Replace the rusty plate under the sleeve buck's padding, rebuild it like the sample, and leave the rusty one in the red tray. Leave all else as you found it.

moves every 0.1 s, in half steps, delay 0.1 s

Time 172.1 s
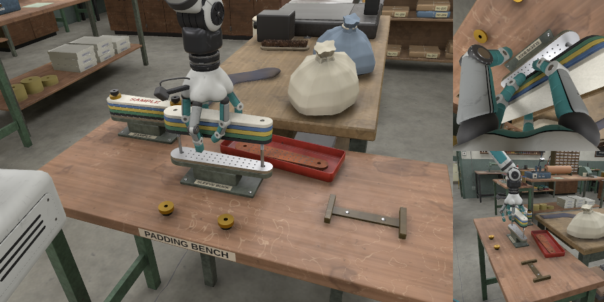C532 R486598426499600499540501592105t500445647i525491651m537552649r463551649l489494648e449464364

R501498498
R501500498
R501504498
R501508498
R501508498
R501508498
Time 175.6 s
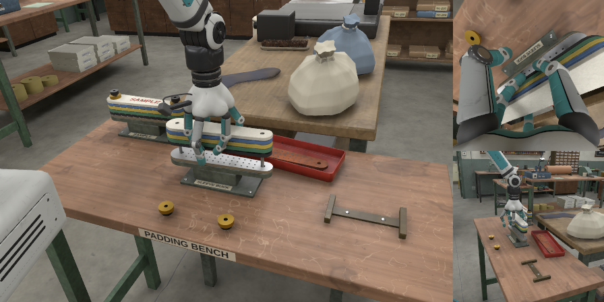C532 R486606426499600499540501592105t500445647i525491651m537552649r463551649l489494648e451468368

R501502494
R503502497
hold
R502500501
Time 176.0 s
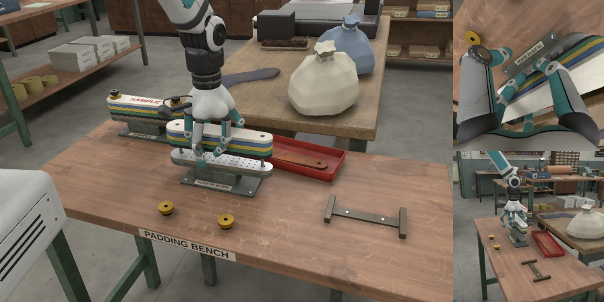C532 R486607425499600499540501592105t500445647i525491651m537552649r463551649l489494648e451469368

R501502503
R499502502
R496500500
R495498498
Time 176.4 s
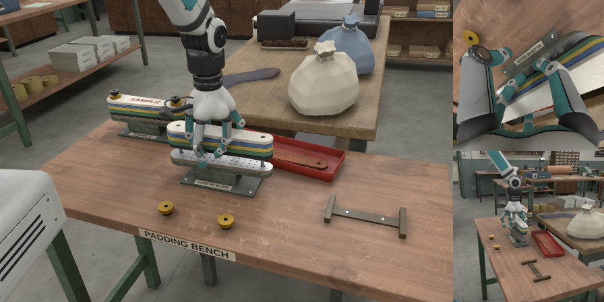C532 R486608426499600499540501592105t500445647i525491651m537552649r463551649l489494648e452469368

R498498495
R501500494
hold
R503500497
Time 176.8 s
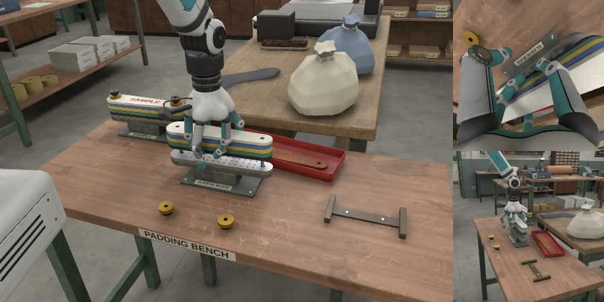C532 R486609425499600499540501592105t500445647i525491651m537552649r463551649l489494648e451469368

R503500499
R502500501
R499500502
hold
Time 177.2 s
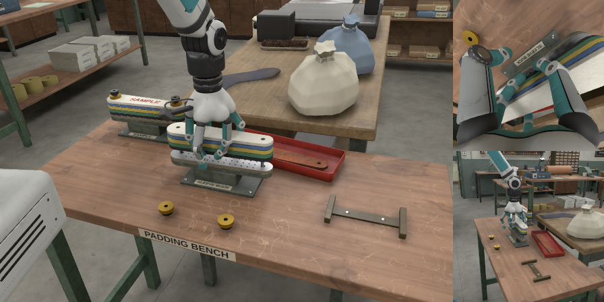C532 R486609426499600499540501592105t500445647i525491651m537552649r463551649l489494648e452470369

R496498500
R496498498
R498500495
hold
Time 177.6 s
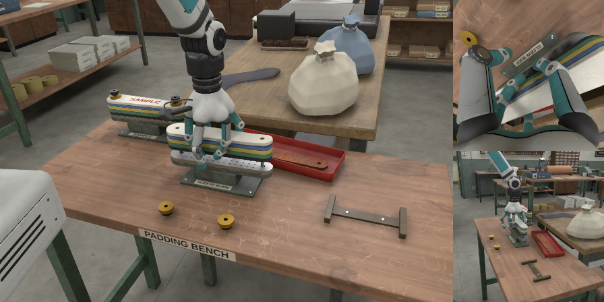C532 R486609426499600499540501592105t500445647i525491651m537552649r463551649l489494648e452470369

R500500496
R502500496
R501500498
R500500500
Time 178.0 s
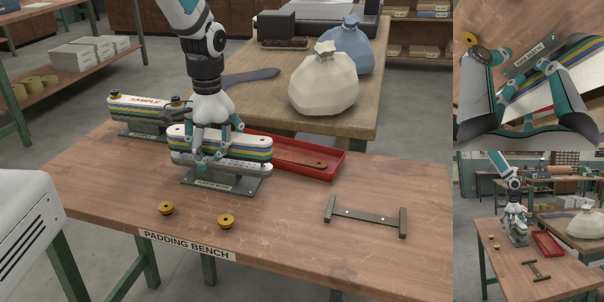C532 R486610425499600499540501592105t500445647i525491651m537552649r463551649l489494648e452470369

R500504500
R501508498
R499514497
R499518497
